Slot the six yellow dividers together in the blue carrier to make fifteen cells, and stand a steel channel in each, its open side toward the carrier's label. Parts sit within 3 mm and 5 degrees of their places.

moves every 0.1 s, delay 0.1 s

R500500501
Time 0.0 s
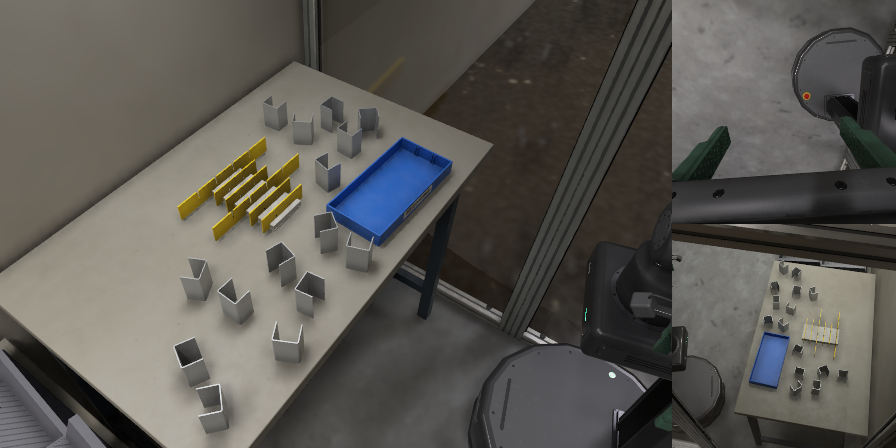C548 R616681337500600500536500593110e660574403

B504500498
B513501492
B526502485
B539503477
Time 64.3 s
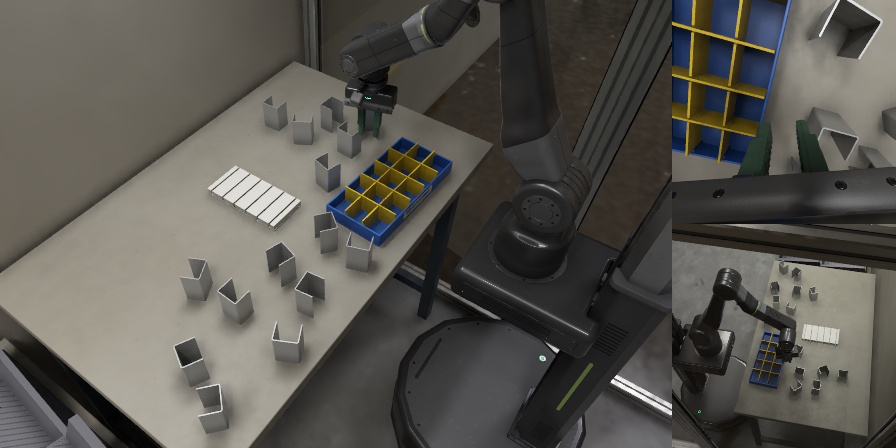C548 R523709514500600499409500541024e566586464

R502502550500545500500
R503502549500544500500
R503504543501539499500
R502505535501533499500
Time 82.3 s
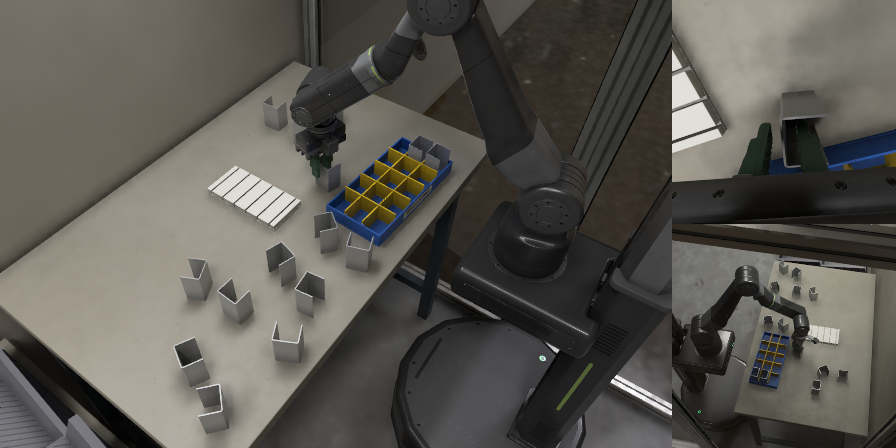C548 R495724494500600500578500563024e544596458

hold
hold
R501498499
R501493499
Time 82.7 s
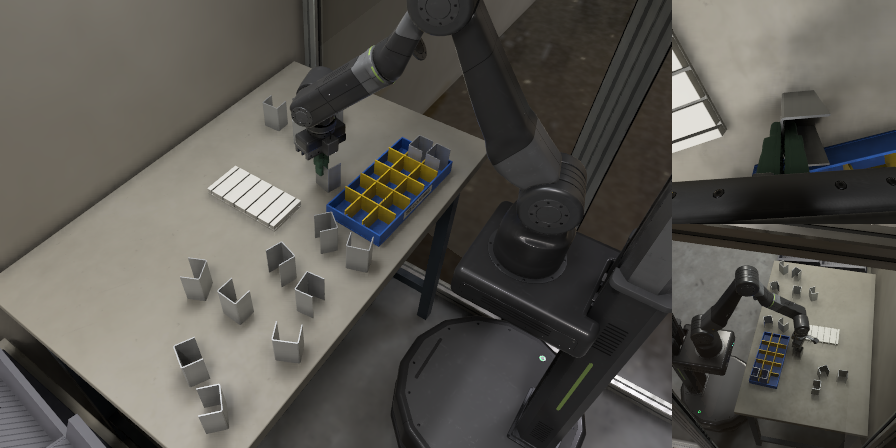C548 R494724494500600500578500563002e544596458

R501485500
R501472500
R502459501500501500500
R508448504500506500500
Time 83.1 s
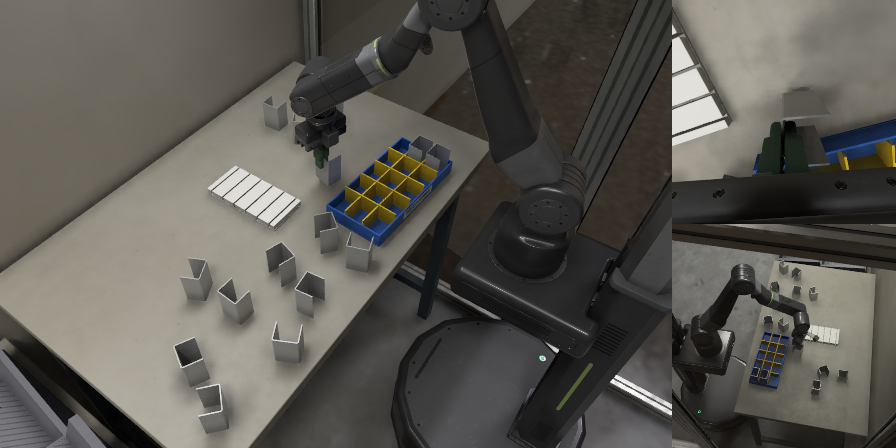C548 R495715494500600500578500562002e548593457

R518445510500514500500
R533458519500526500500
R546476527500537500500
R553491532500543500500
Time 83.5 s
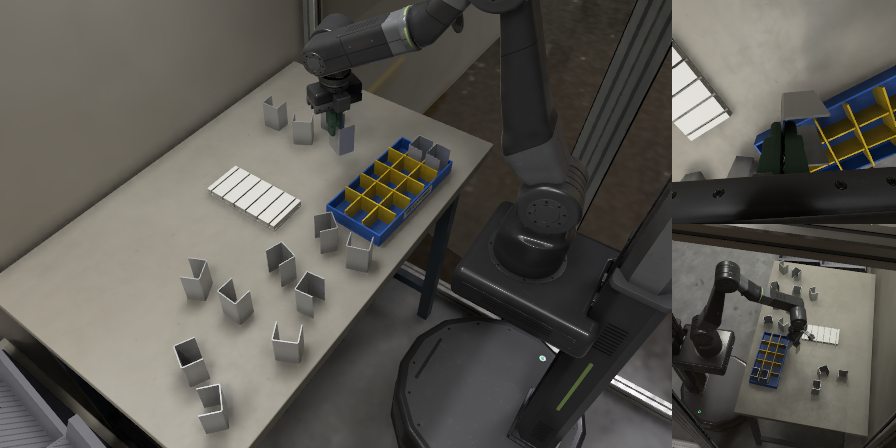C548 R505696500500600500592500538002e563584454

R554499532500544500500
R554503531500544499500
R553505530500543499500
R547506527501538499500
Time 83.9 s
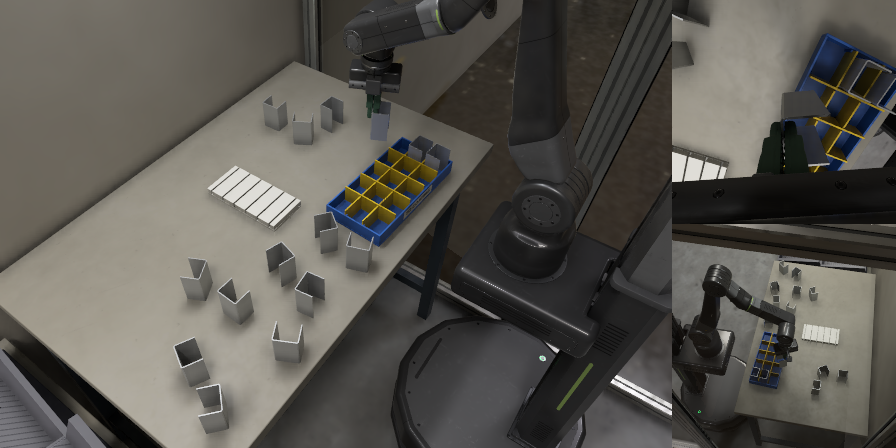C548 R527696513500600499597500474002e574581457

R538508522501531499500
R525509515501521499500
R514509508500512500500
R507505502500505500500
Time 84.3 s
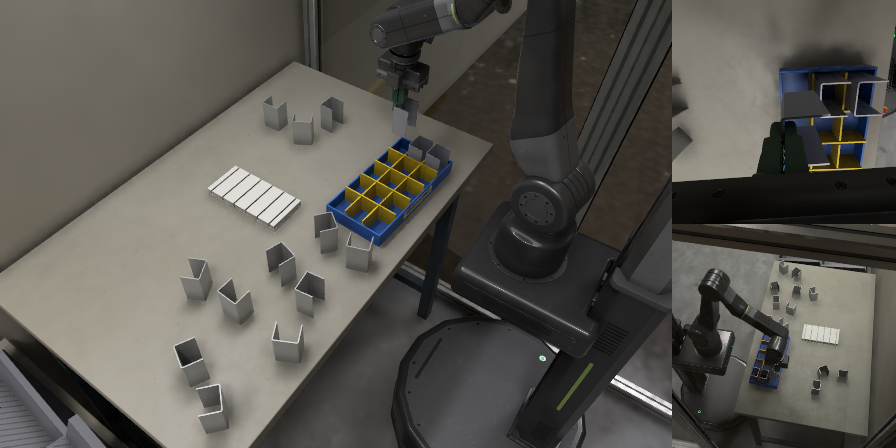C548 R541699522500600500579500438002e579581461

R502501500
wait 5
R500499499
hold
hold
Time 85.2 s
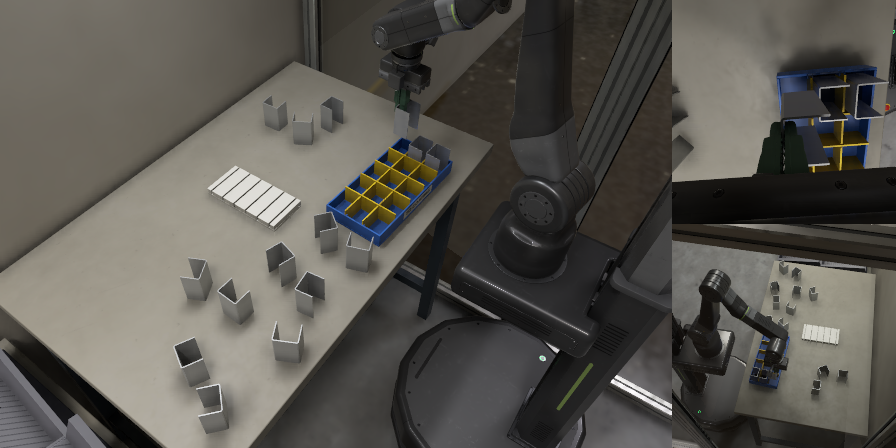C548 R542700522500600500577500437002e579581462

hold
R500505499
R500513499
R500524499
R501532499
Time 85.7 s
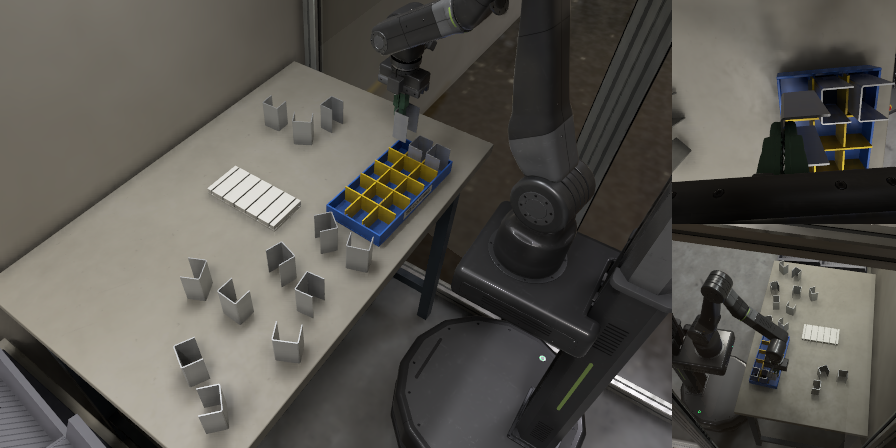C548 R542704522500600500577500437002e577582463

R501533499
R501530500
R501525499
R501519499
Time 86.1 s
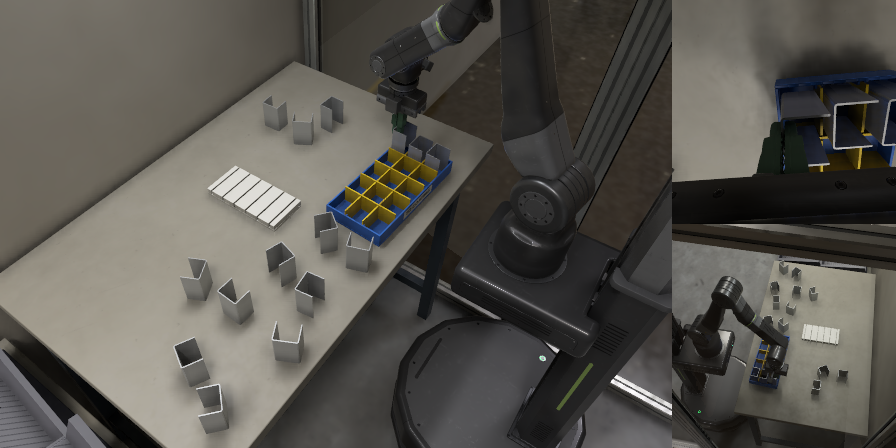C548 R542718522500600500577500437002e570586471

R500510499
R501504499500500500522
hold
hold
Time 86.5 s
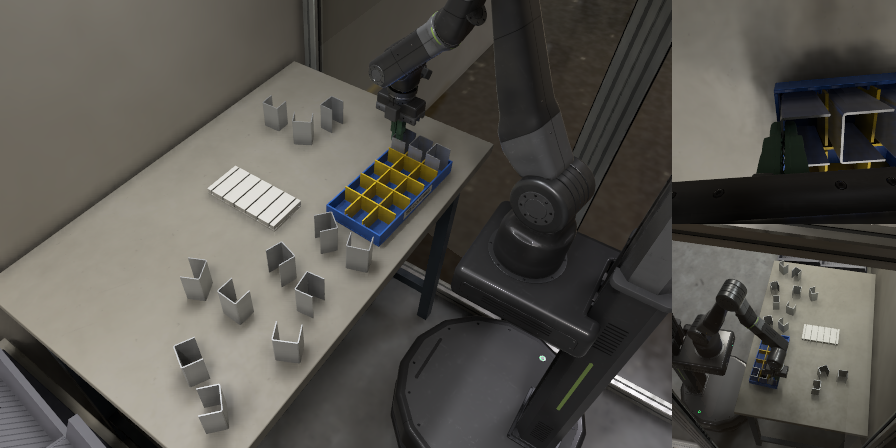C548 R542722522500600500577500437002e567589474

hold
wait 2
R500498499
R500493499
R500487498
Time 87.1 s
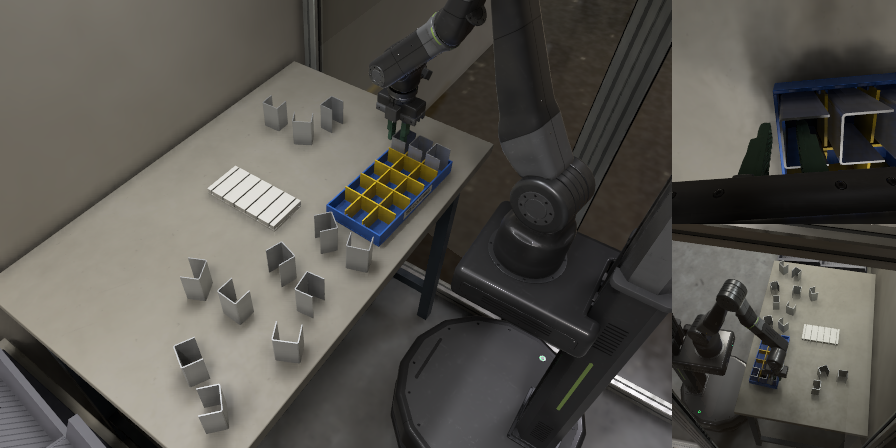C548 R542723522500600500577500437024e567589474

R499476495500497500500
R497467488500493500500
R491471469500481500500
R486481450500470500500
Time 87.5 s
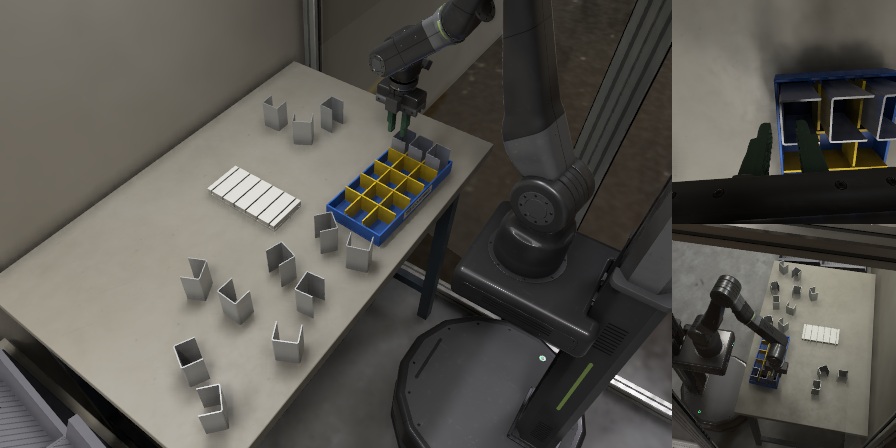C548 R541713520500600500580500440024e572585467

R483491440500464500500
R482497438500462500500
R481501437499461500500
R481501437499461500500
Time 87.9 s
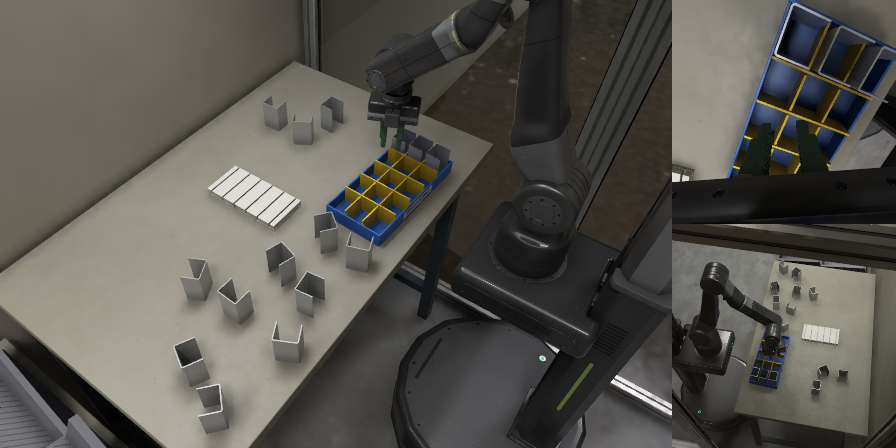C548 R534708497500600501599500486024e576580453

R482501437499461500500
R482501437499461501500
R481502437499461501500
R482502437499461500500
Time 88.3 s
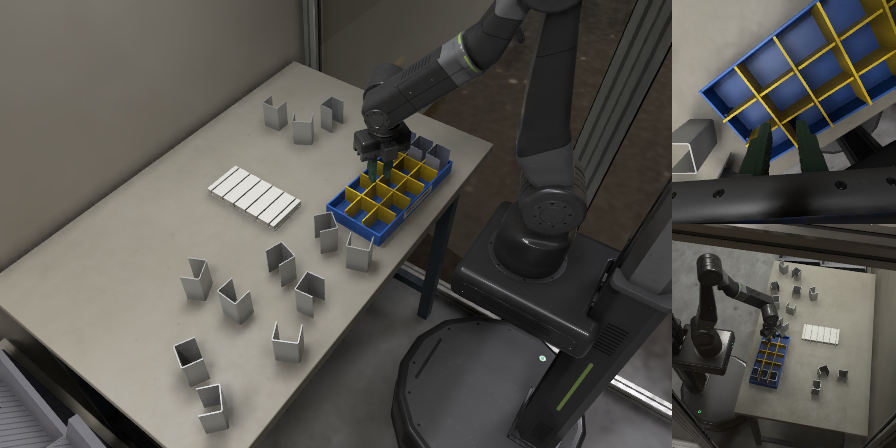C548 R526709470500600501591500542024e577578442

R482502438499462500500
R482502440499463500500
R484505447499467500500
R487507457499474500500
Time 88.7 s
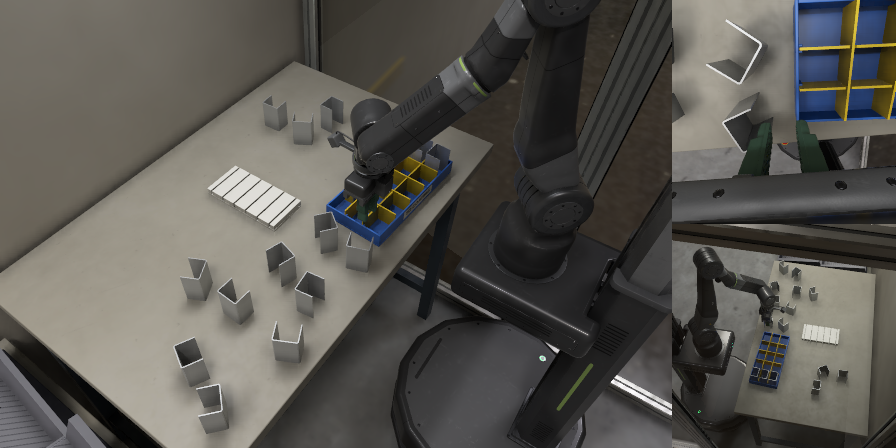C548 R518709444500600501554499584024e574579432

R491508473499483501500
R495508485499490501500
hold
R500502499499499500500
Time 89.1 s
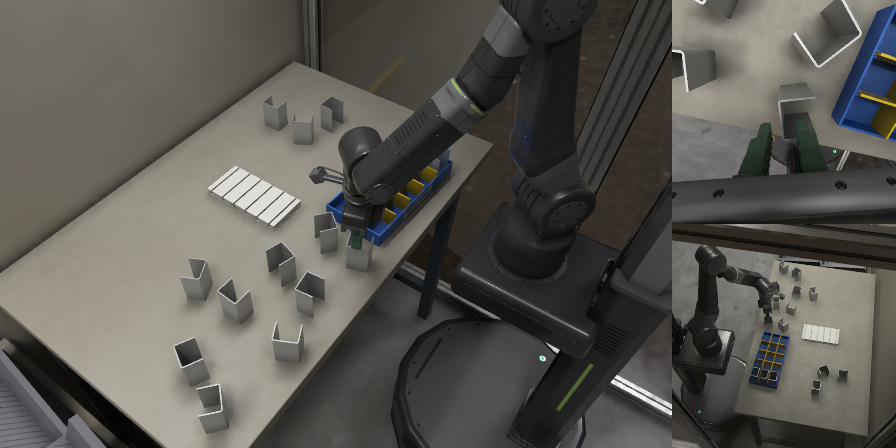C548 R513713431500600501529499596024e570580427

hold
hold
hold
hold
hold
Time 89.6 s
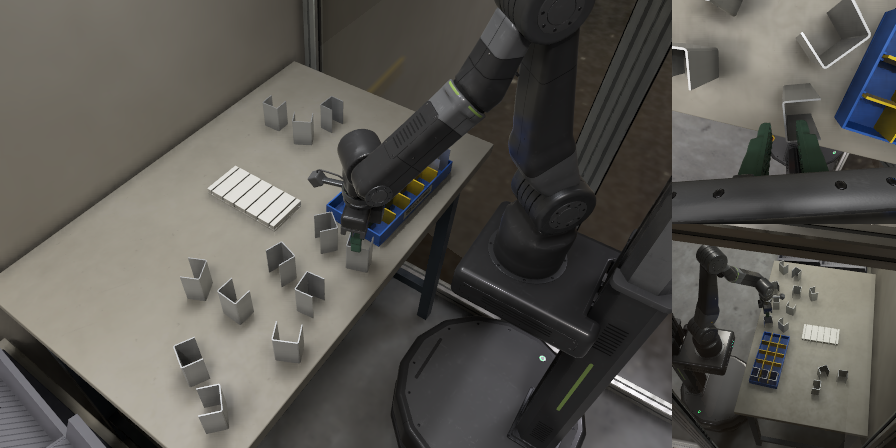C548 R513713430500600500528500596024e569581427

R501499501
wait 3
R501507501
R501515501
R501522501
R500524500
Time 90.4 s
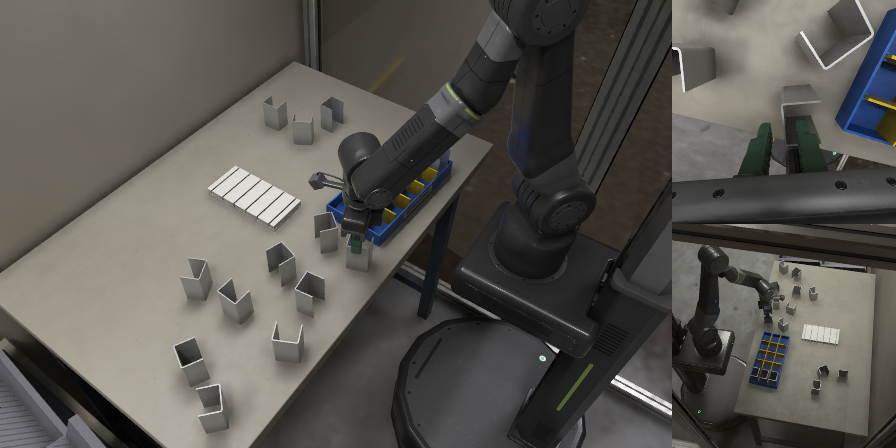C548 R513716431500600500528500596024e566582426

R500517500
R501507500500500500476
R501501501
hold
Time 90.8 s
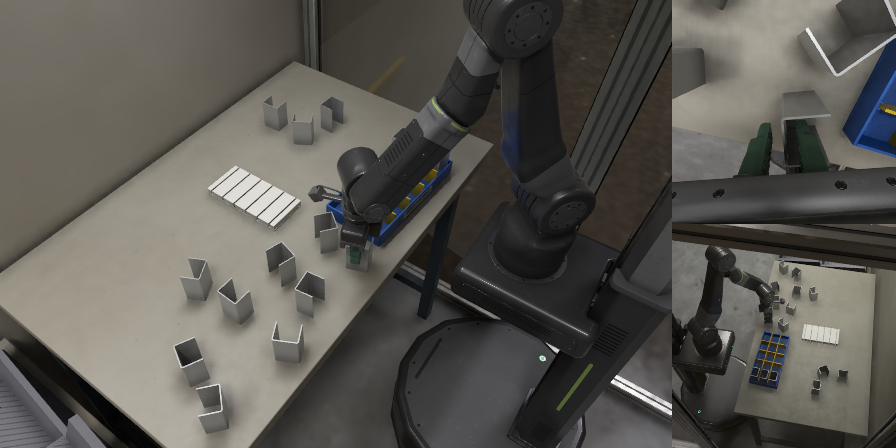C548 R513724431500600500528500596024e560585425

hold
hold
hold
R501499500
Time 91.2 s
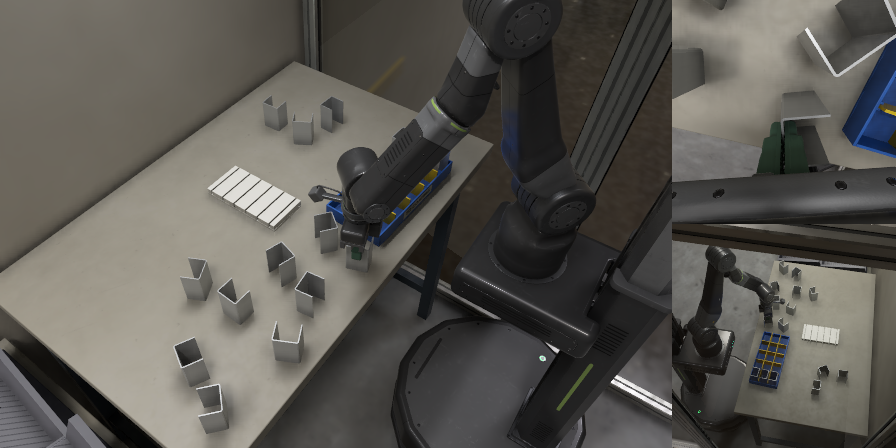C548 R513724431500600500528500596002e559585425

R501494500
R501486500
R501472501
R502460502500501500500
R505450507500506500500
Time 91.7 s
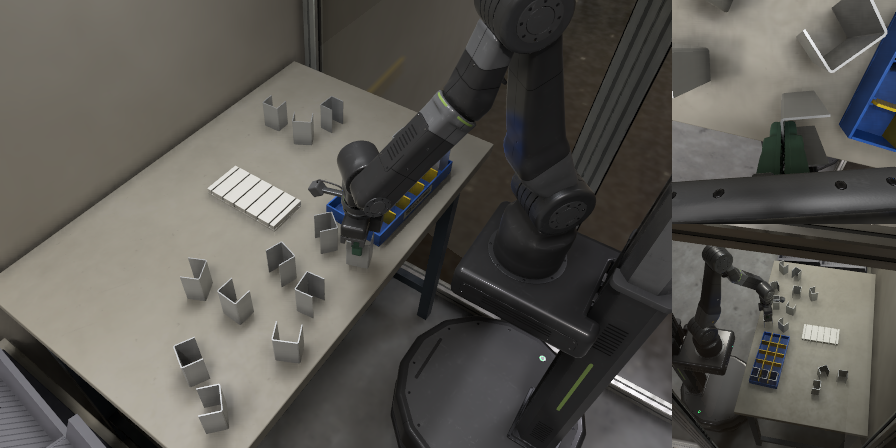C548 R513718431500600500528500596002e565582426

R510446515500513500500
R518457530500525500500
R525474543500537500500
R529489549500542500500
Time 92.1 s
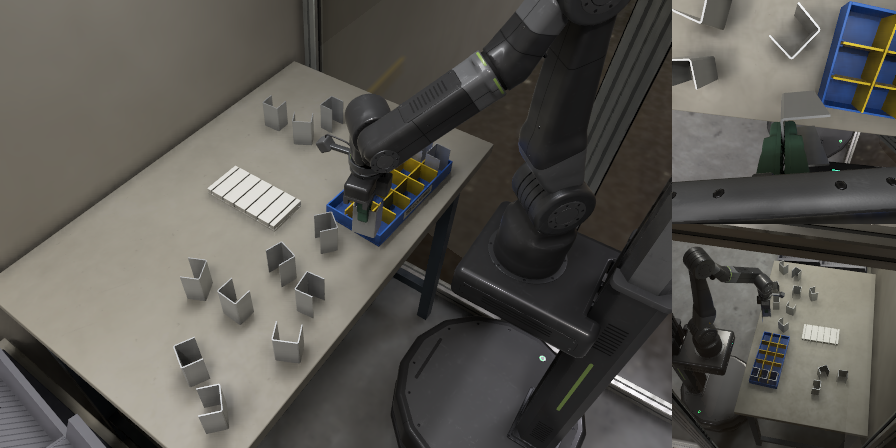C548 R517697437500600500547501588002e586576432

R529497550501544499500
R530502550501544499500
R529503551501544499500
R530503551501544500500
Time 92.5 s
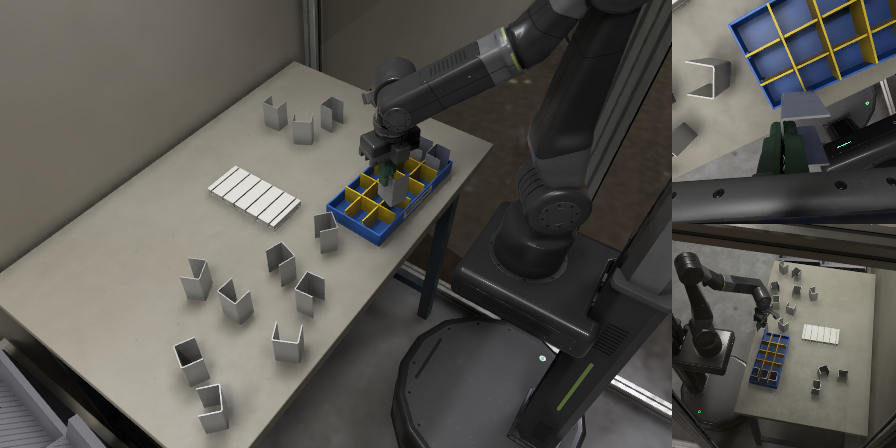C548 R530695458500600499590501544002e595575436

R529503550501544500500
R530504549501543499500
R528505548501542499500
R525506543501537499500
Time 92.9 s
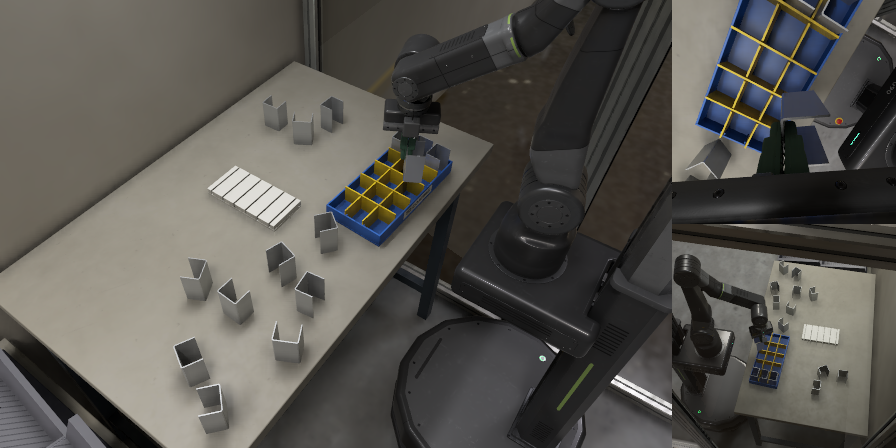C548 R542696479499600499598500481002e597575439

R521507535501531499500
R514509524501521500500
R508509513500512500500
R504506505
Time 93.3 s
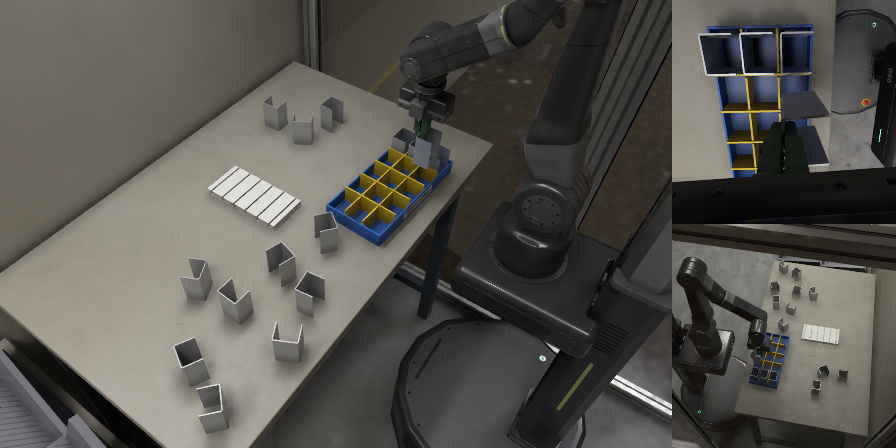C548 R551699494500600500580500440002e594575443

hold
hold
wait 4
R499500499
hold
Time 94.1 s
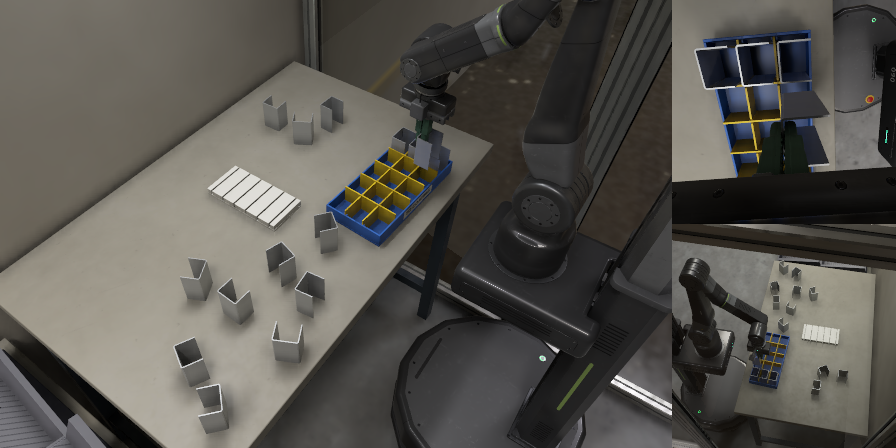C548 R552700495500600500578500437002e592575445

R500499500
hold
R501500500
R501505500
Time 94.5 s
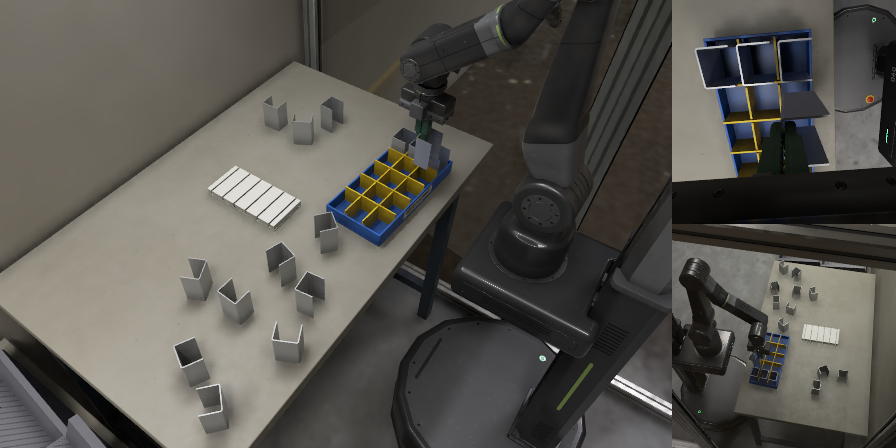C548 R552700495500600500578500437002e592575445

R500512500
R500523500
R500532500
R500534500
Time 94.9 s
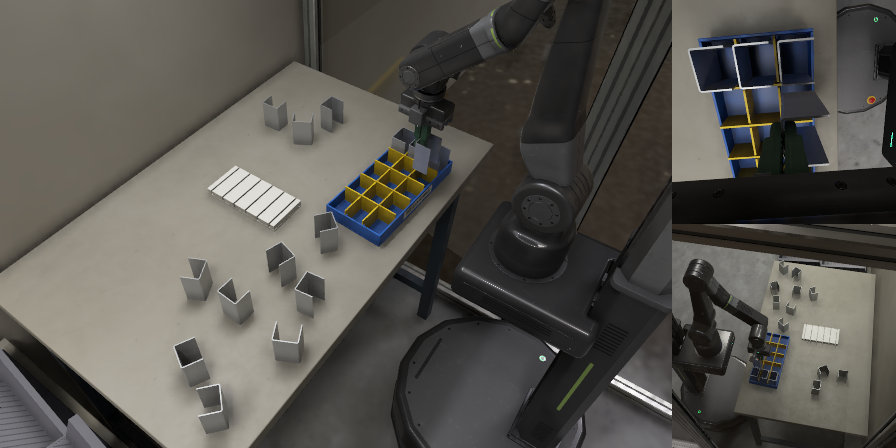C548 R552706495500600500578500437002e588576448

R500531499
R501524499
R501518499
R501510500
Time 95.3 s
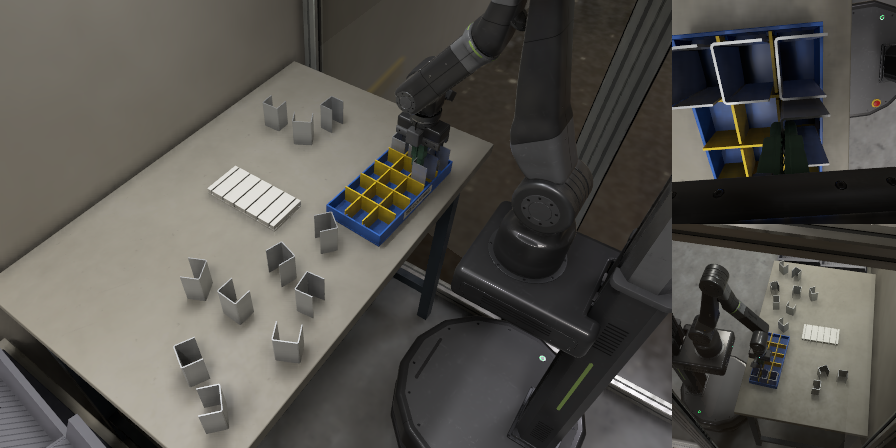C548 R552720495500600500578500437002e576580457

R500504500500501500522
hold
R501501499500500500500
hold
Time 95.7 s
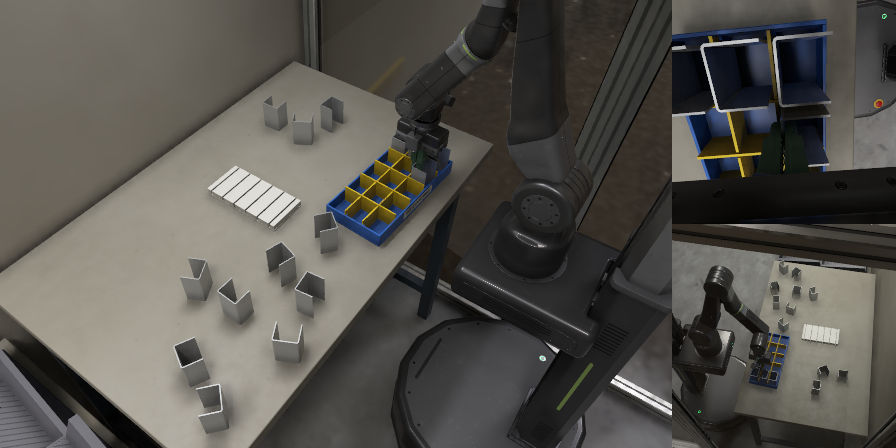C548 R551722495500600500577500436002e573582459

hold
hold
R500498500
R500493500
